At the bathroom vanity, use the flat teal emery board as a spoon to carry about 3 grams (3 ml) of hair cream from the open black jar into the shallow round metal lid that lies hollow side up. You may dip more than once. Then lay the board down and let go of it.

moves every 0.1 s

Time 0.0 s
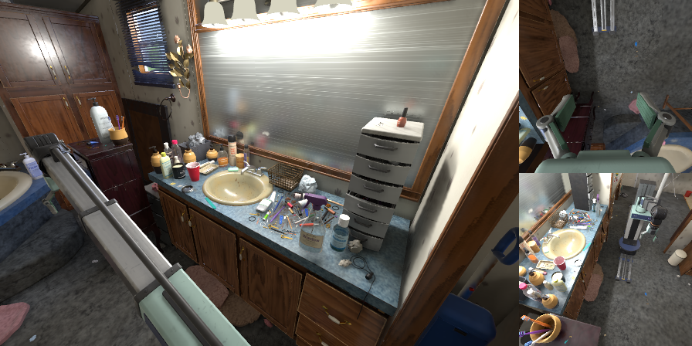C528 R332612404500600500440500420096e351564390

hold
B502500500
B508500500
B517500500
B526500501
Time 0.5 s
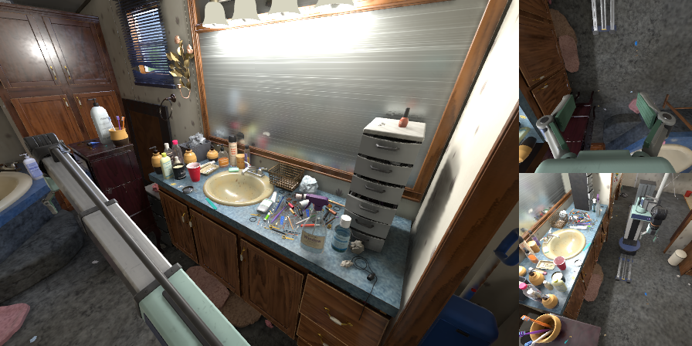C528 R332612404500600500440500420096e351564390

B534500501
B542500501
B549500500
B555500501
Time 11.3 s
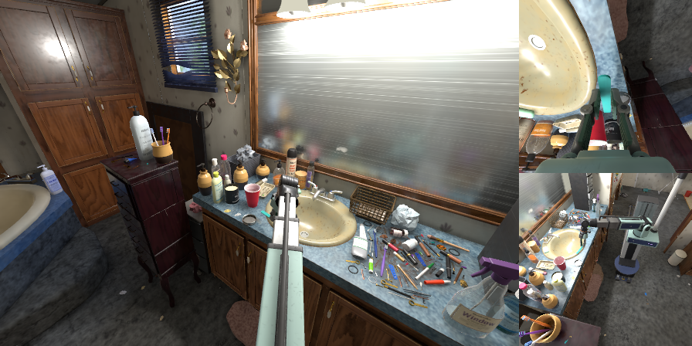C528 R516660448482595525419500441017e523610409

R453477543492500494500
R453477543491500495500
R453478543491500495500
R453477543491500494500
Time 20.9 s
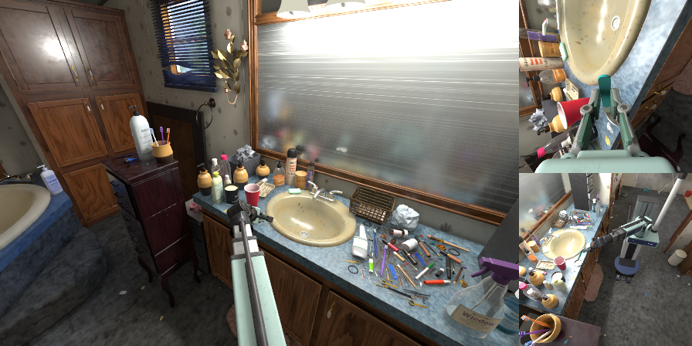C528 R504664449540567563479573436017e484628389

R525504483492508521500
R525504483492508521500
R525504483492508521500
R525504484492508521500
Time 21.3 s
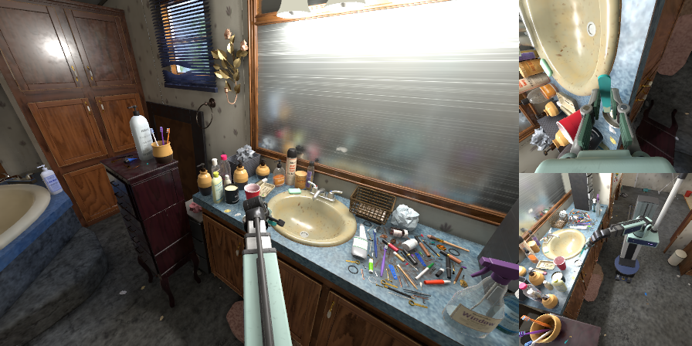C528 R512666443527581553456559432017e497623388

R526505483492507521500
R527508482492506521500
R528511481492505521500
R529513481493504522500
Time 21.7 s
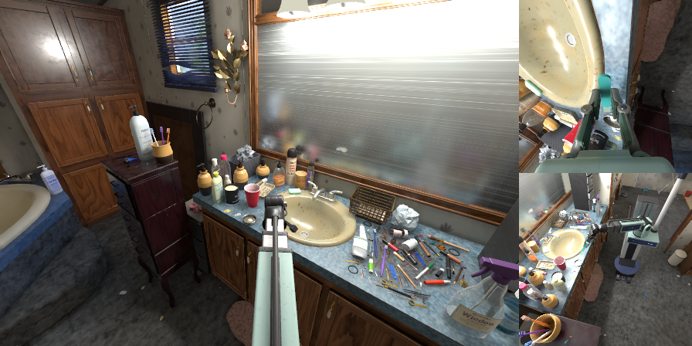C528 R522669437508590543438539432017e513620387

R529515481493503522500
R530515480494502523500
R530516480493502522500
R529516481494502522500
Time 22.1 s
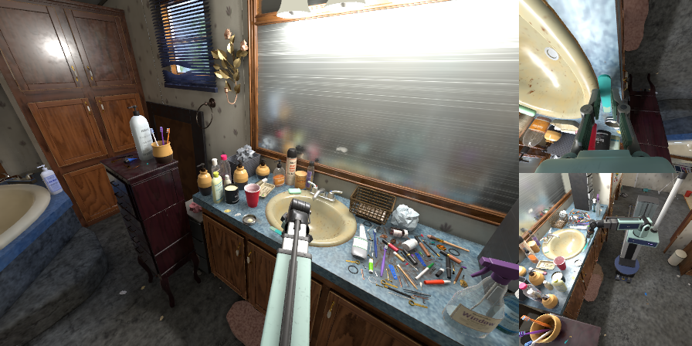C528 R532674430485592537429516431017e532623385

R525516484494502518500
R519516488496502514500
R511516492497501508500
R505515496498501504500
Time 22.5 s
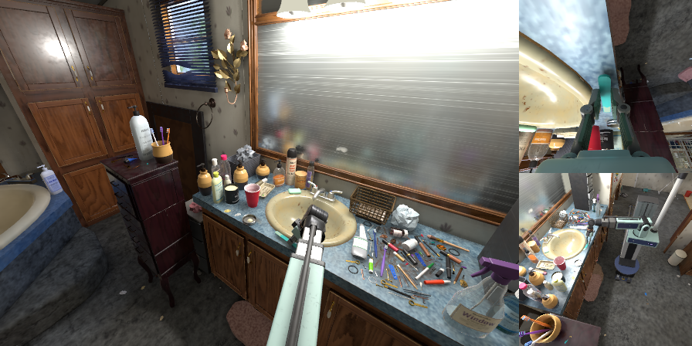C528 R538680426471590533426501432017e545629384

R502513498
R501510500
R501506500
R500503500
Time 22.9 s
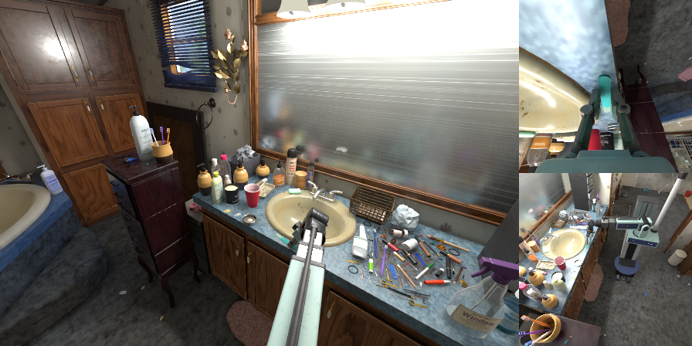C528 R538683426471590532426500433017e546632384

hold
hold
hold
R500501500500500500515
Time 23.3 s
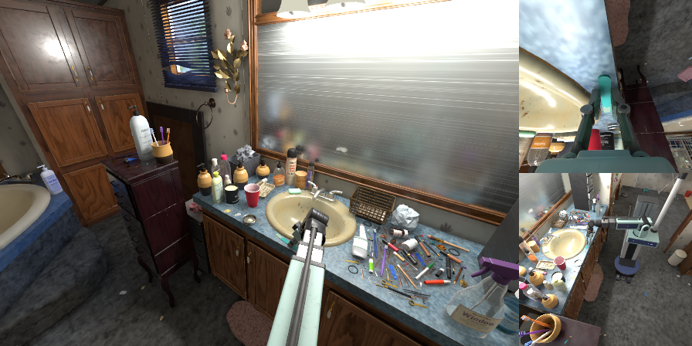C528 R538683426471590532426500433017e546632384

hold
hold
hold
hold
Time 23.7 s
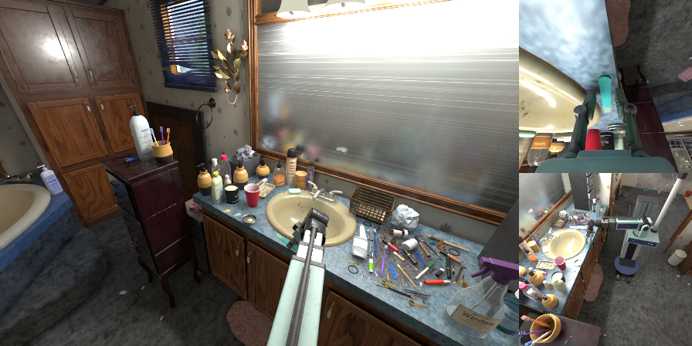C528 R538683426471590532426500433032e546632384

R499498500
R499494500500500500510
R500485500
R501476499500500500519
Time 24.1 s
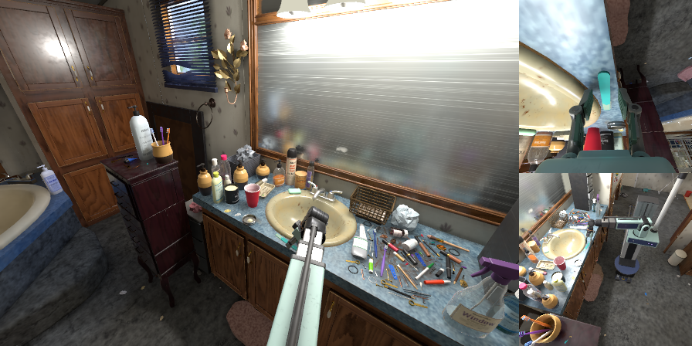C528 R538680426471590532426500433045e546630384

R502467498
R503460497500500500517
R504455496
R506453494
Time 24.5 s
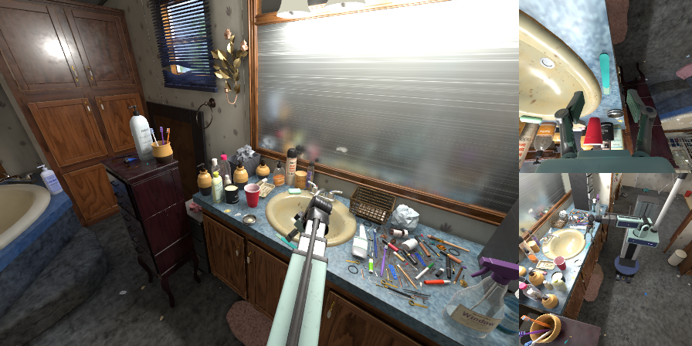C528 R539666425471590532426500433070e547620383

R505459494
R504469495
R503481497
hold
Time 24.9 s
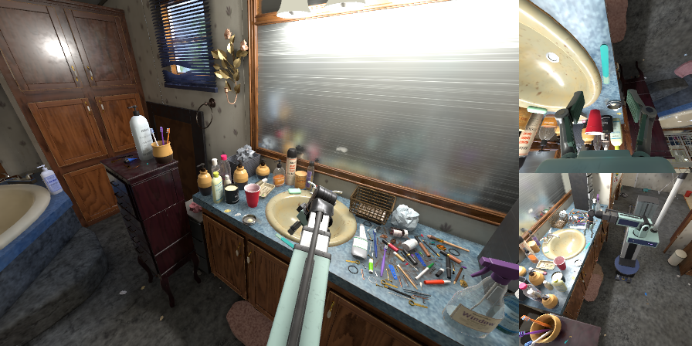C528 R541656423471590532426500433070e548610382

hold
hold
hold
hold
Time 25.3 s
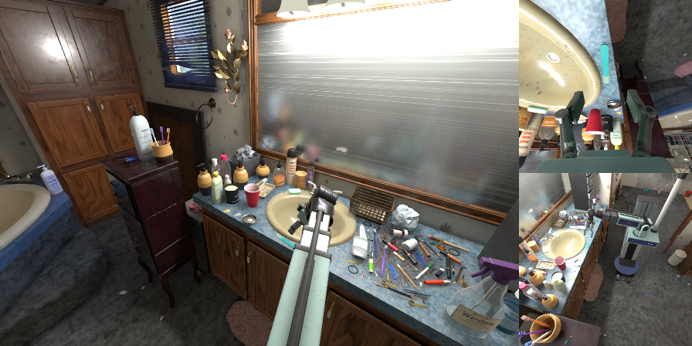C528 R541655423471590532426500433070e548609382

hold
hold
hold
hold
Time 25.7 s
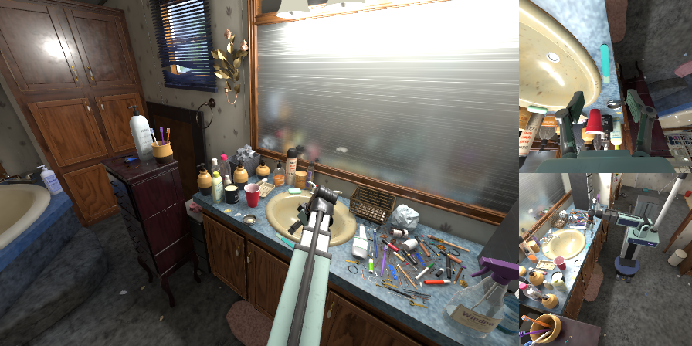C528 R541655423471590532426500433070e548609382

hold
hold
hold
hold
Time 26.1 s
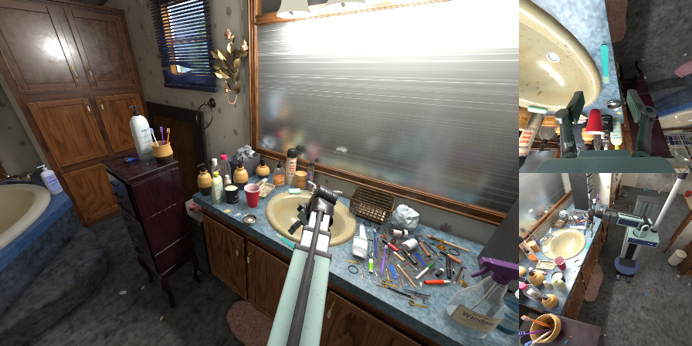C528 R541656423471590532426500433070e548609382

hold
hold
hold
hold
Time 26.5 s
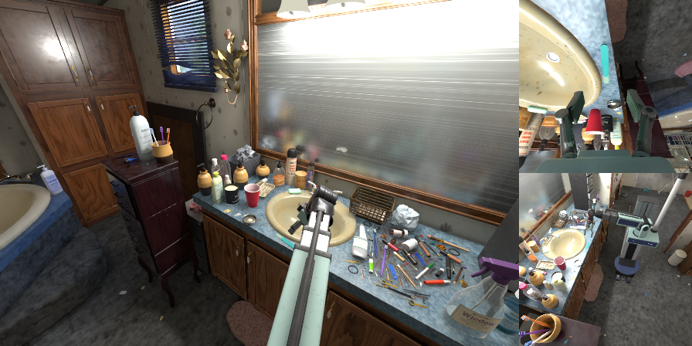C528 R541655423471590532426500433070e548609382

done
